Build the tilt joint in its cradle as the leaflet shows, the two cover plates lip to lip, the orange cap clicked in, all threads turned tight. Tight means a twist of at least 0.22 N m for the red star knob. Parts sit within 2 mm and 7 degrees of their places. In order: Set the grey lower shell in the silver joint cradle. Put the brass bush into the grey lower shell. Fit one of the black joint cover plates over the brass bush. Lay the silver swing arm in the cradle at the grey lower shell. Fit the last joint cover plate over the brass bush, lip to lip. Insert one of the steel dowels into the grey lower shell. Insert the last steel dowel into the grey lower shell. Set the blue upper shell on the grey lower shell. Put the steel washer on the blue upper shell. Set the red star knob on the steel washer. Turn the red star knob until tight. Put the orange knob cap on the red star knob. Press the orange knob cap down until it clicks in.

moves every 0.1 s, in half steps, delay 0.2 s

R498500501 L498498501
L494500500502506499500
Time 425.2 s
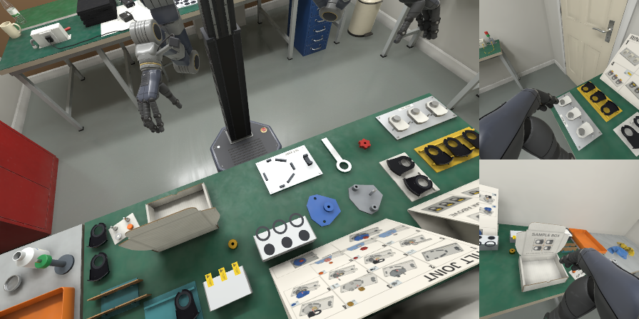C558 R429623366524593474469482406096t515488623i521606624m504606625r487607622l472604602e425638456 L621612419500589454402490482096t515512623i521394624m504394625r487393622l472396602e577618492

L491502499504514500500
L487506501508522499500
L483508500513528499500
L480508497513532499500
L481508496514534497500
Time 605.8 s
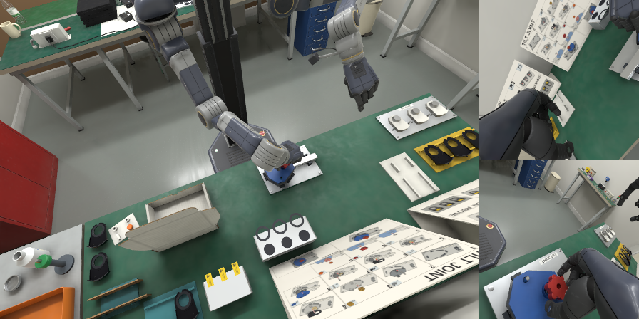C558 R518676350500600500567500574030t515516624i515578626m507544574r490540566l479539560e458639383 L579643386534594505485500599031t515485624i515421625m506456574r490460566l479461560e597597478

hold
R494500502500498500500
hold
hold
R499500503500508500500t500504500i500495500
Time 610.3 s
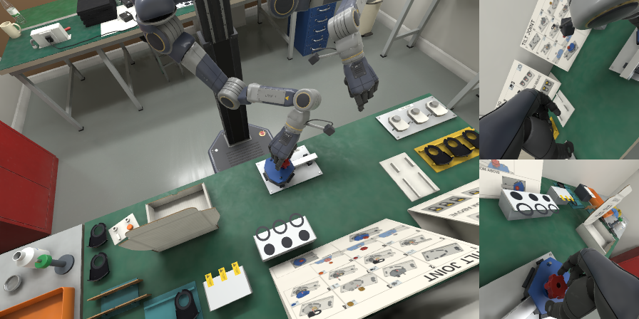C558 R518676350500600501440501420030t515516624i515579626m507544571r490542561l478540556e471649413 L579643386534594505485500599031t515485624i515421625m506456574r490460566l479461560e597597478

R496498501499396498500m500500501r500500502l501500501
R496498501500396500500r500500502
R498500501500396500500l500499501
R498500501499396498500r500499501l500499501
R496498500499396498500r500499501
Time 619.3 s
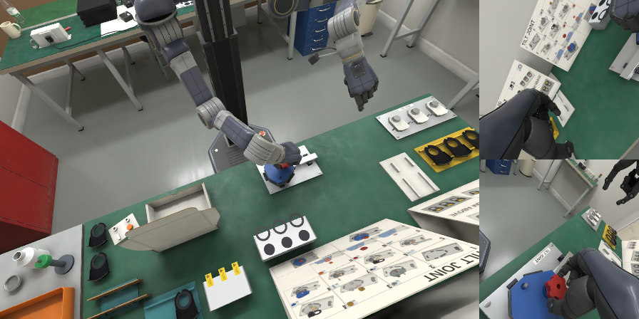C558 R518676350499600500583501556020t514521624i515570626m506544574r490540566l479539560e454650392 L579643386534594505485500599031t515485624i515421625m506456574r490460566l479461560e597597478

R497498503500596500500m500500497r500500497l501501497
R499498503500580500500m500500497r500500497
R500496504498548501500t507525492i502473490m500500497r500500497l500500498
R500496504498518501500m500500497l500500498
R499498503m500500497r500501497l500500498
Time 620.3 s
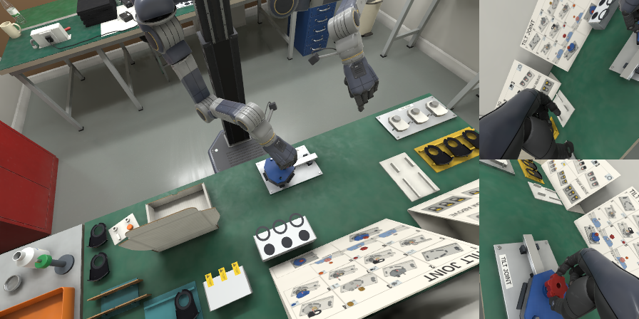C558 R517676350500600500587499450015t512526623i518568625m506544564r491541557l479540552e447662410 L579643386534594505485500599031t515485624i515421625m506456574r490460566l479461560e597597478

R499498503501538502500i504474491r499501499l500501499
R499498503500534500500
R500498504500518500500
R499498503501506502500
R499498503
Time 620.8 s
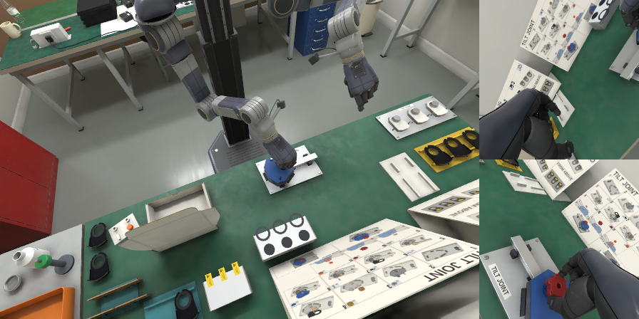C558 R518676350500600500574500432016t515525624i515568625m506545562r490542556l478541551e447663413 L579643386534594505485500599031t515485624i515421625m506456574r490460566l479461560e597597478

hold
R497498503500508500500
R497498503500534500500
R499498503500550500500
R499498503500534500500
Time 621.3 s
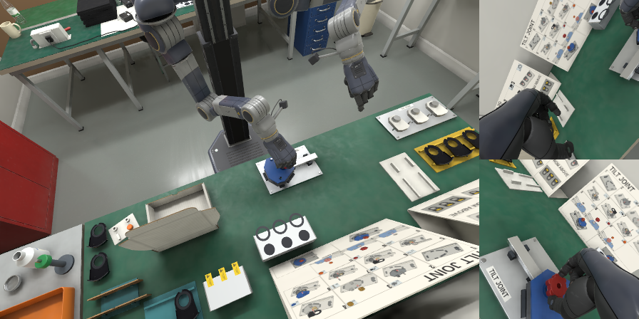C558 R518676350500600500569500427016t515526624i515568625m506545562r490542556l478542551e448663413 L579643386534594505485500599031t515485624i515421625m506456574r490460566l479461560e597597478

hold
hold
R497498503501530502500
R497498503501552502500
R497498503498540501500
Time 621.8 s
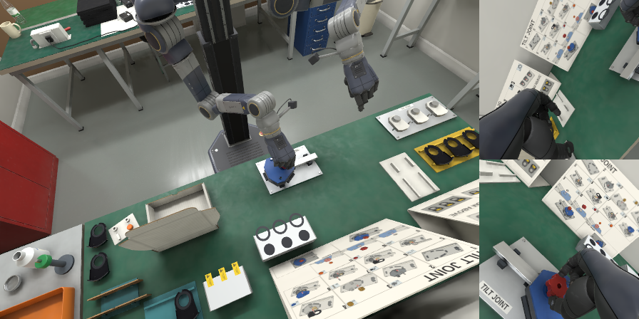C558 R518676350501600500551500414016t513526623i515568625m506545562r490542556l478542551e449662414 L579643386534594505485500599031t515485624i515421625m506456574r490460566l479461560e597597478

hold
hold
hold
Rt506513497i502486496
Rt499500500i500499500
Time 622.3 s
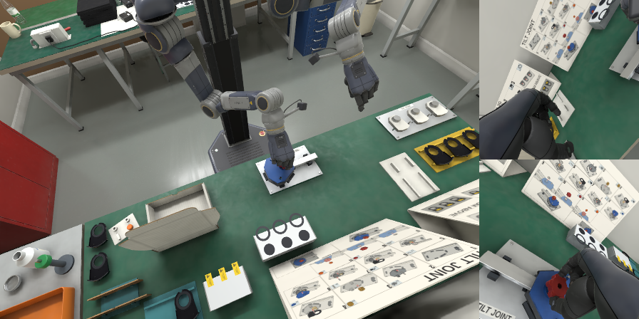C558 R518676350500600499529499404016t511526623i515568625m506545562r490542556l478542551e452661415 L579643386534594505485500599031t515485624i515421625m506456574r490460566l479461560e597597478

Rt500499500i500501500
Rt500497500i499502500
Rt501496500i499503500
Rt502491500i499507500m500499503r500499502l500499501
R496498500t503492501i500509500m500499506r500499506l501497503
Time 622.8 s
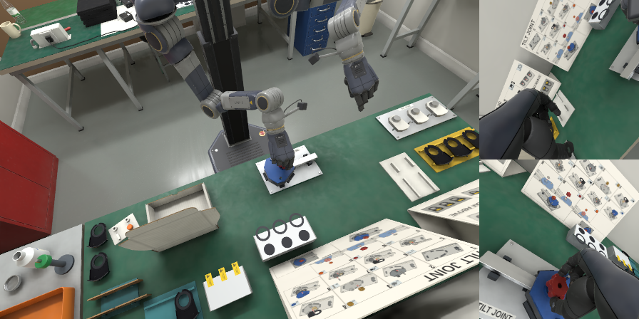C558 R518676350500600499528499404019t510524623i515571625m506545562r490542556l478542551e452661415 L579643386534594505485500599031t515485624i515421625m506456574r490460566l479461560e597597478

Rt503495501i500508500r500499505l500499504
Ri500502500m500500506l500499503
Ri500499500m500500506r500500502
Rt501500500r500500502l501501503
Rm500500503r500500502l501501503
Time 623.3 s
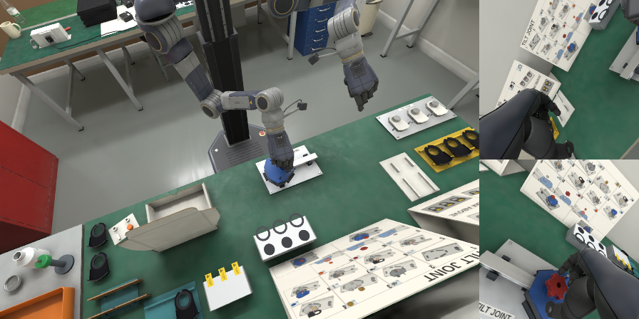C558 R518676350500600500528500404033t514515624i514581625m506544569r490541561l478540555e452661415 L579643386534594505485500599031t515485624i515421625m506456574r490460566l479461560e597597478

Rr500500502
Rr500500502
Rr500500502l500499501
R496486501t500505500i500495500l501499502
R494462500
R473450491501502502500t500505500i500494500
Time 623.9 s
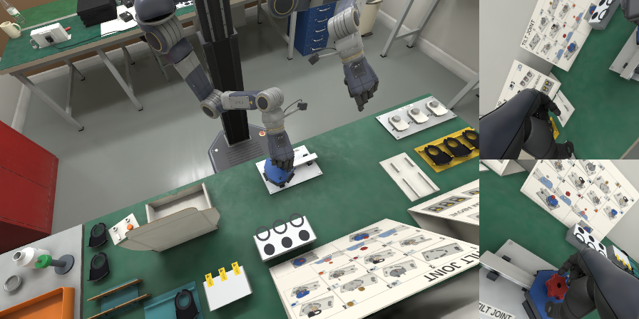C558 R518676350500600500528500404032t515515624i515579625m506544574r490541565l478540558e452661415 L579643386534594505485500599031t515485624i515421625m506456574r490460566l479461560e597597478

R441454480500502504500t500504500i500494500
R417470472500502504500t501500500i500498500e486506497
R402486469500502506500t501507499i501492499m500500499r500500499l500500499
R397496466498502507500t500502500i500499500m500499500r500499500l500499500 L496498501
R399498466498502507500t500505499i501494499l500500499
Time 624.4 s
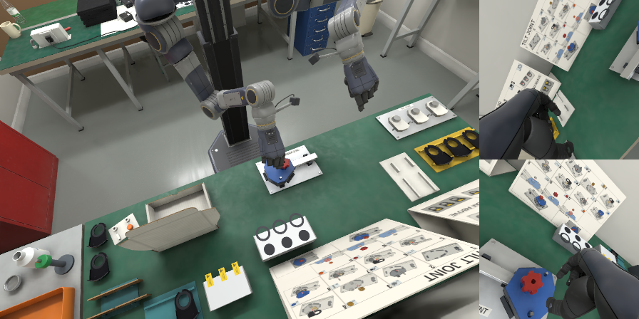C558 R507666346498600499526500404022t515521624i515572626m506544574r490541566l479539560e452661413 L579643386534594505485500599031t515485624i515421625m506456574r490460566l479461560e597597478

R399498466498504507500t500499500i500502500m500500501r500500501l500500501
R399500466498504507500t500499500
R399500466497502508500
R399500466498502507500
R399498466498502507500l500500499
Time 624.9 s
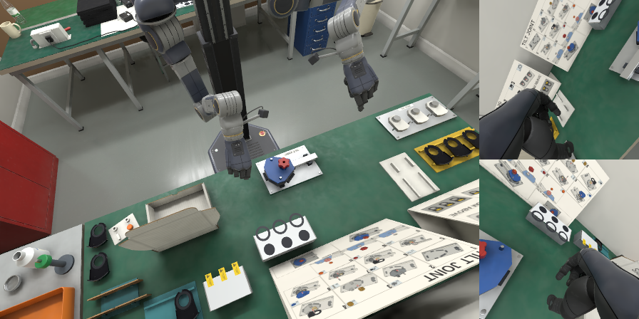C558 R479665336491600498524500403017t515524624i515569625m507543574r490540566l479539560e444664412 L579643386534594505485500599031t515485624i515421625m506456574r490460566l479461560e597597478

R399500466498504507500
R397500466498504507500
R399500466498502507500
R398500464498502507500
R399498466498502507500
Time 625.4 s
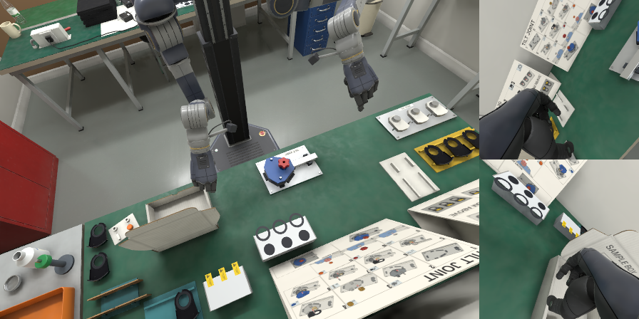C558 R452666327485599497521500402018t515524624i515570625m507544575r490540566l478539559e439664410 L579643386534594505485500599031t515485624i515421625m506456574r490460566l479461560e597597478

R399498466497504508500
R399500466497504508500
R399500466498502507500
R399498466498502507500
R399500466498502507500
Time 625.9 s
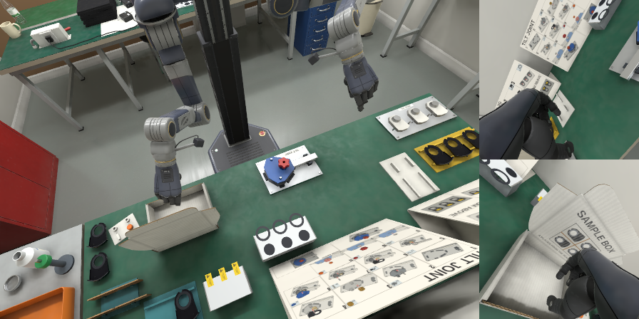C558 R424666316478597496519500402018t515524624i515570625m507544575r490540566l478539559e434663403 L579643386534594505485500599031t515485624i515421625m506456574r490460566l479461560e597597478

R400500467498502507500
R400500467497504508500e481478460
R399500466497504508500
R406506467498502507500
R414518471498502507500
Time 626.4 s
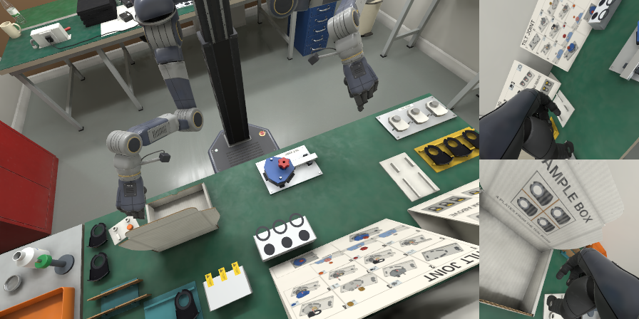C558 R399666308472596496517501401018t515524624i515570625m507544575r490540566l478539559e429658393 L578643386534594505485500599031t515485624i515421625m506456574r490460566l479461560e597597478

R436538477498502505500
R464556490
R487562499499500503500
R498554501
R501538502
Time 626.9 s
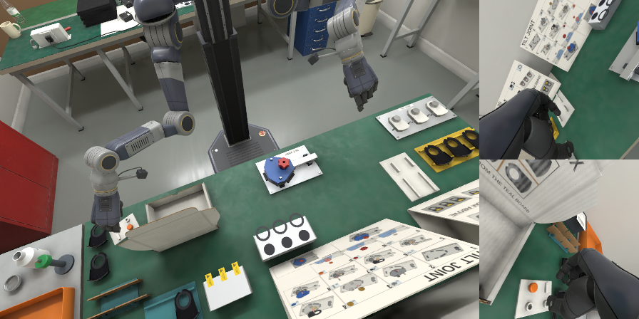C558 R377672299467594496515501401018t515524624i515570625m507544575r490540566l478539559e422654388 L578643386534594505485500599031t515485624i515421625m506456574r490460566l479461560e597597478

R501516502
hold
hold
hold
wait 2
R501498502
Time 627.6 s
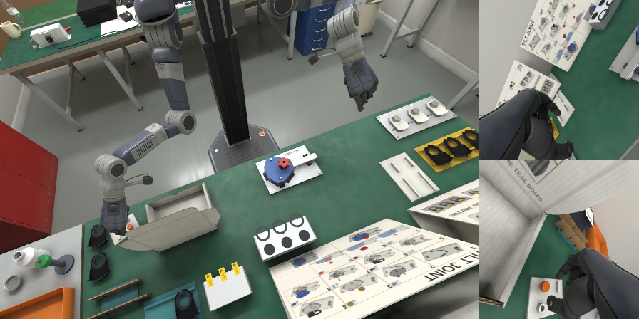C558 R376682299466594495515500401018t515524624i515570625m507544575r490540566l478539559e422657391 L578643386534594505485500599031t515485624i515421625m506456574r490460566l479461560e597597478

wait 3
R499514503
R501528502
R501530502
R501522502
R500512504
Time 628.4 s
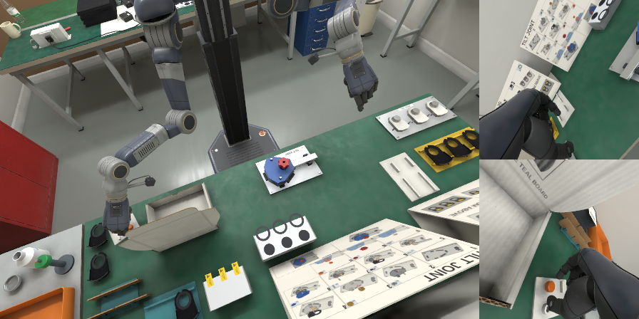C558 R376686299466594495515501401018t515524624i515570625m507544575r490540566l478539559e422657392 L578643386534594505485500599031t515485624i515421625m506456574r490460566l479461560e597597478

hold
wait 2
Rt500503500i500497500
Rt500504500i500496500
Ri500496500
Rt500503500i500496500
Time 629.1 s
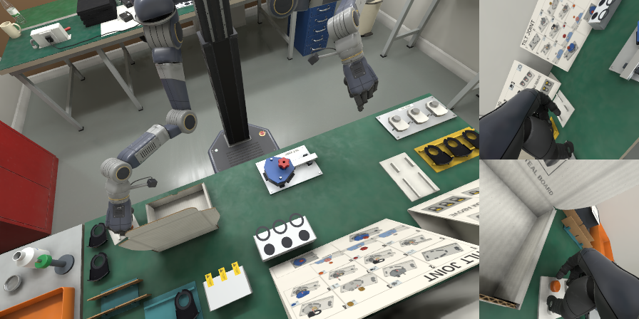C558 R376688300466594495515500401018t515524624i515570625m507544575r490540566l478539559e422658393 L578643386534594505485500599031t515485624i515421625m506456574r490460566l479461560e597597478

Rt500503500i500496500
Rt500503500i500496500
Rt500503500i500496500
Rt500503500i499500500
Rt500501500i500501500
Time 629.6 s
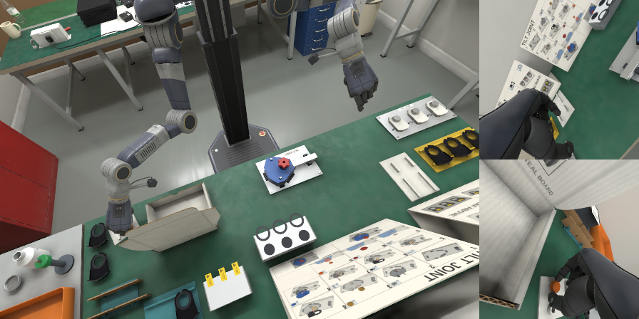C558 R376688300466594495515500401009t516530624i516564625m507544575r490540566l478539559e422658393 L578643386534594505485500599031t515485624i515421625m506456574r490460566l479461560e597597478

Rt500503499i501495498m500500499r500500499
Rt500506498i502489497m500500497r500500497l501501498
Rt500507498
Ri501492498m500500497r500500497l501501497
Rt501508498m500500497r500500497
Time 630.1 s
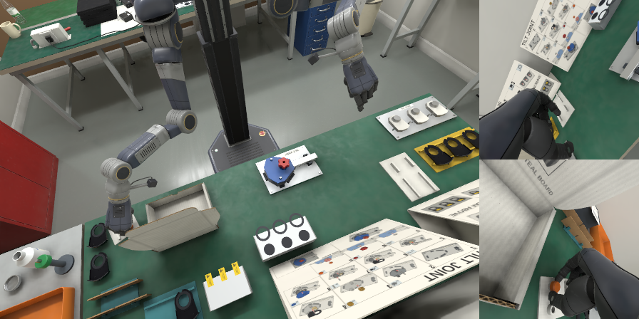C558 R376688300466594495515500401007t515531624i516562625m507544573r490540565l478539559e422658393 L578643386534594505485500599031t515485624i515421625m506456574r490460566l479461560e597597478

Rm500500497r500500497l500500498
Rm500500497r500500497l500500498
hold
R500496500m500500497r500501497l500501498
R500474500
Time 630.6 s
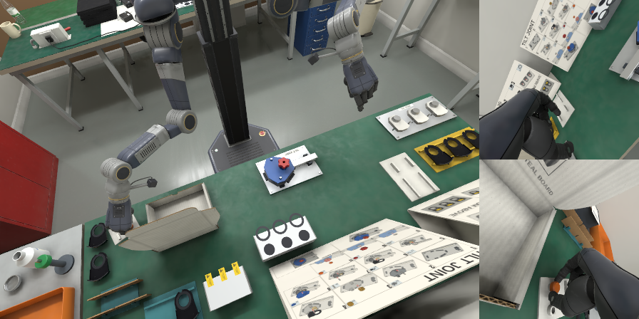C558 R376688300466594495515500401007t515531624i516561625m507544568r490540560l479540554e422658393 L578643386534594505485500599031t515485624i515421625m506456574r490460566l479461560e597597478

R500448500i501493498m500500497r500501498l500501498
R499426503
R503416503m500501498r500501498l500501498
R526424512500498500500
R553438521500496500500
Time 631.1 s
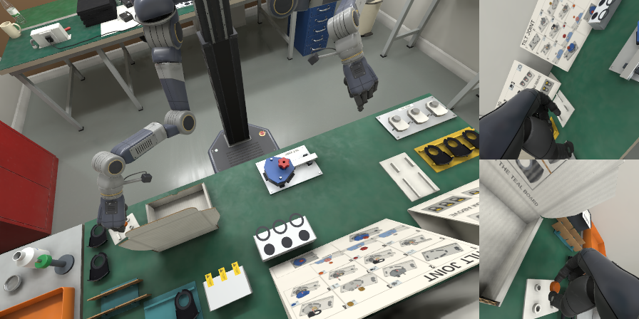C558 R377676300466594495515500401007t515531624i516561625m507544564r490541557l478542552e422656390 L578643386534594505485500599031t515485624i515421625m506456574r490460566l479461560e597597478

R575462529500494500500
R590484534500492500500
R600496537500492500500
R600498537500492500500
R600500537500492500500
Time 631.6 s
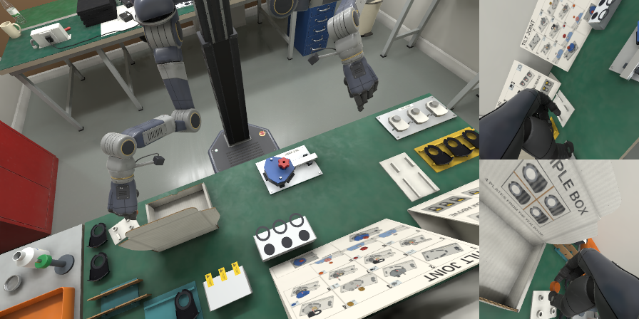C558 R392665305466594493519500402007t515531624i516561625m507545564r490542556l478542551e427658392 L578643386534594505485500599031t515485624i515421625m506456574r490460566l479461560e597597478

R600500537500492500500
R598500538500490500500
R598500538500490500500e521510533
R600500537502492499500
R600500537502492499500
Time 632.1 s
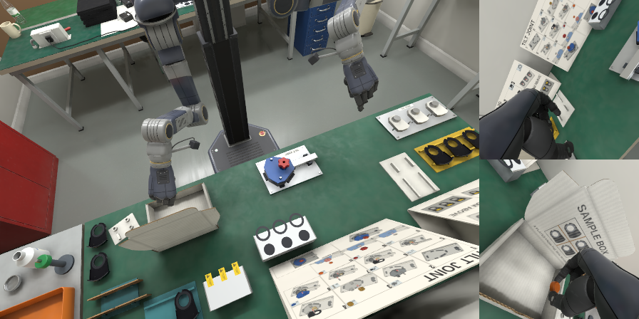C558 R423665316466593489528499404007t515531624i516561625m507545564r490542556l478542551e433663404 L578643386534594505485500599031t515485624i515421625m506456574r490460566l479461560e597597478

R598500538500492500500
R598500538500492500500
R599498535500492500500
R599498535500490500500
R598500538500490500500
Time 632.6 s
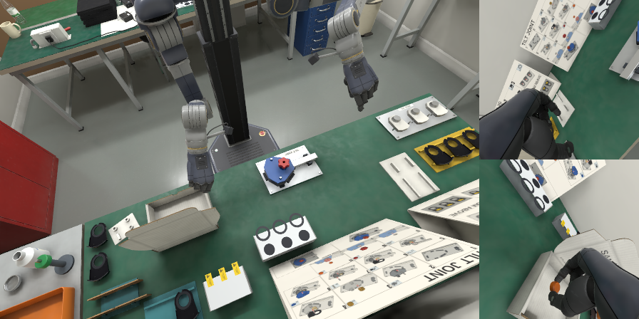C558 R450665326467593487536499407007t515531624i516561625m507545564r490542556l478542551e437665412 L579643386534594505485500599031t515485624i515421625m506456574r490460566l479461560e597597478

R598500538500492500500
R598500538500492500500
R599498535500492500500
R597498536502490499500
R597498536499490498500
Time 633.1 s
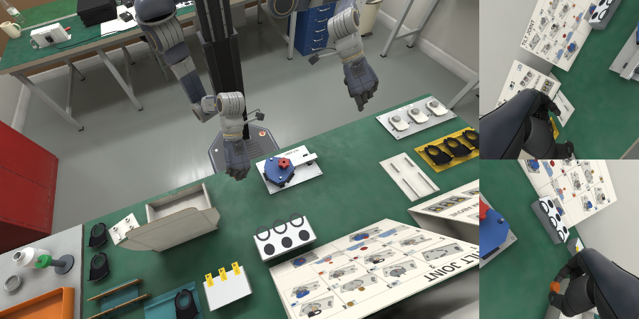C558 R475665335467593484542499409007t515531624i516561625m507545564r490542556l478542551e442664413 L579643386534594505485500599031t515485624i515421625m506456574r490460566l479461560e597597478

R598500538499492498500
R598500538500492500500
R593502535500492500500t502508498i500494498m500500499r499501500
R587506533500492500500
R563514525499494498500
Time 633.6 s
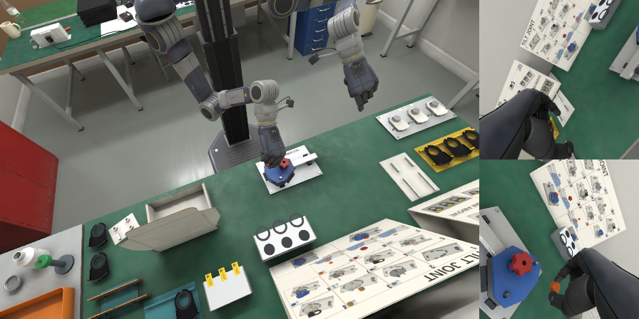C558 R506665345468593481550500414007t515531624i516561625m507545563r490542556l478542551e452660411 L579643386534594505485500599031t515485624i515421625m506456574r490460566l479461560e597597478

R538520516499496498500
R515516507
hold
hold
hold
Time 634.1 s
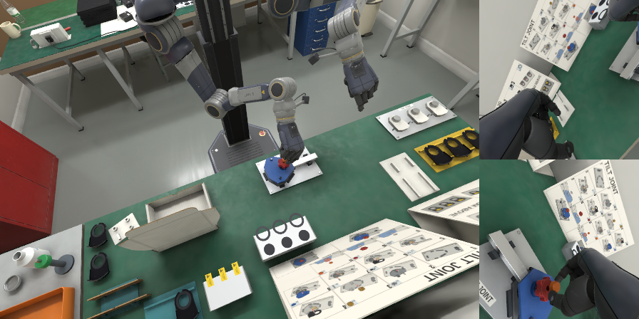C558 R519669350469593480554500416007t516531624i515562625m507545563r489543556l478542551e458658411 L579643386534594505485500599031t515485624i515421625m506456574r490460566l479461560e597597478

hold
hold
R494498500
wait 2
R498500501
hold
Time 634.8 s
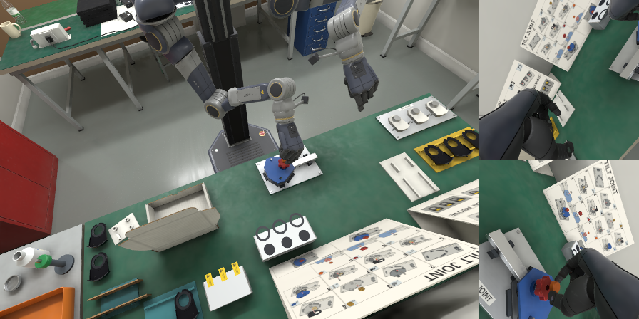C558 R518669350469593480554499416007t516531624i515562625m507545563r489543556l478542551e457658411 L579643386534594505485500599031t515485624i515421625m506456574r490460566l479461560e597597478

hold
R496500501502500499500
R496502501504498499500
R496504501504500499500
R496508501502500499500
R498510501t500508498i501493498
R498510501
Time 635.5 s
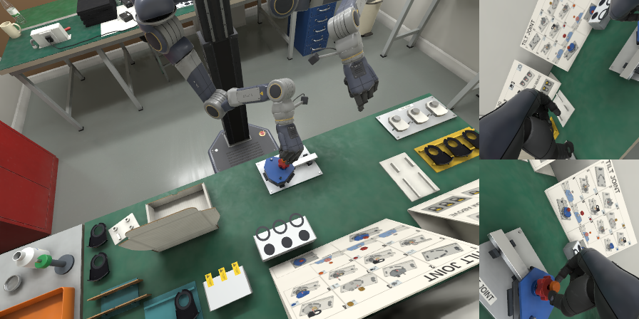C558 R518670350470594482554501416007t516531624i515562625m507545563r489543556l478542551e457658411 L579643386534594505485500599031t515485624i515421625m506456574r490460566l479461560e597597478

hold
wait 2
Rt500504499i500496499
Rt500501500i500501500
Rt500499500i500502500
Rt500497500i500503500
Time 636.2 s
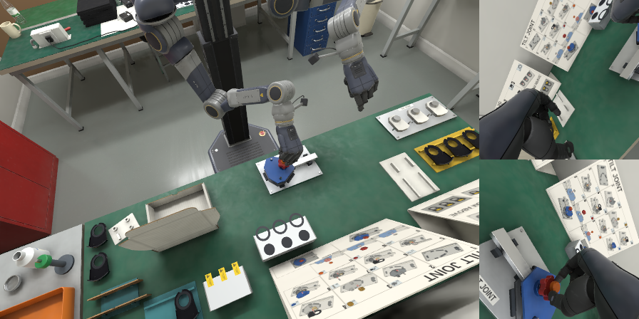C558 R518672350470594482554501416007t516531624i515562625m507545563r489543556l478542551e457658411 L579643386534594505485500599031t515485624i515421625m506456574r490460566l479461560e597597478

Rt500496500i500504500
Rt500495500i500505500m500500502r500499502l500499501
Rt500496500i500505500m500499507r501497503l501497503
Rm500498507r500498506l501497504
Rm499499507l501499505
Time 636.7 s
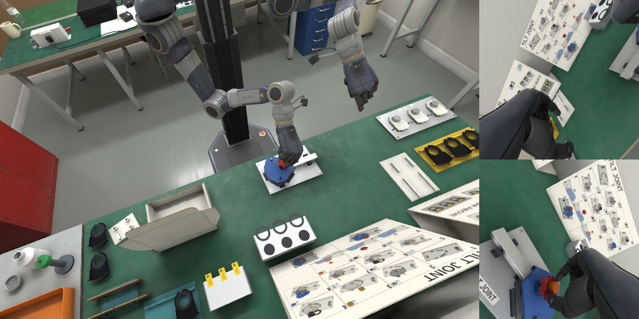C558 R518672350470594482554501416015t515526624i515567625m507545563r489542556l478542551e456658411 L579643386534594505485500599031t515485624i515421625m506456574r490460566l479461560e597597478

Rt500499500m499500505r500500503l500500503
R496492501m500500502r500500502
R496482501m500500502r500500502l500500502
R498474501r500500502
R498474501r500500502
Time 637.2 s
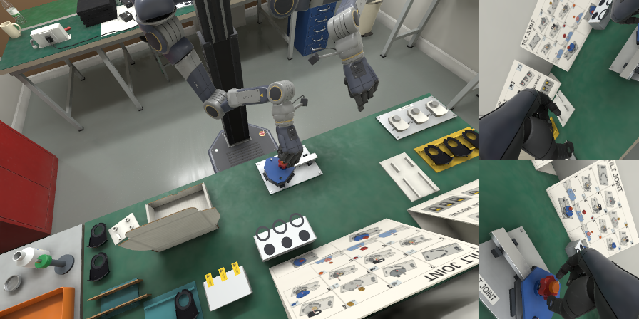C558 R518671350470594482554501416018t515524624i515570625m506543573r490540563l478539556e457658411 L579643386534594505485500599031t515485624i515421625m506456574r490460566l479461560e597597478

R499480503r500500502l501500501
Rl501500501
hold
hold
Rt504502501i499504501m500501502
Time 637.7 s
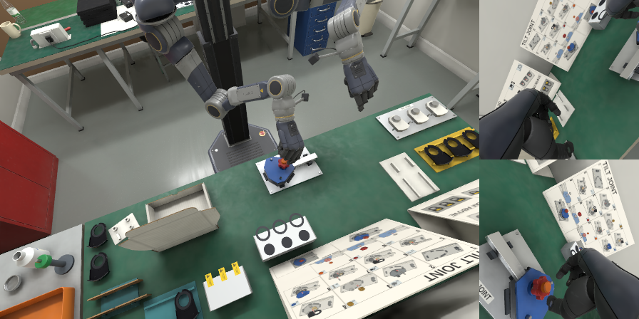C558 R518666350470594482554501416018t515524624i515570625m506543574r490540566l479539559e458657410 L579643386534594505485500599031t515485624i515421625m506456574r490460566l479461560e597597478

Rt528515498i500521500m499501514r500499505l500500501
Rt547535485i501548490m498530546r498509535l500499514
Rt545552468i505557479m497582543r494552553l493521540
Rt518559457i510544477m499600512r492596528l483564537
Rt494547463i509521485m500572484r493586498l478579509
Rt486526480i506508493r500546482l487557486
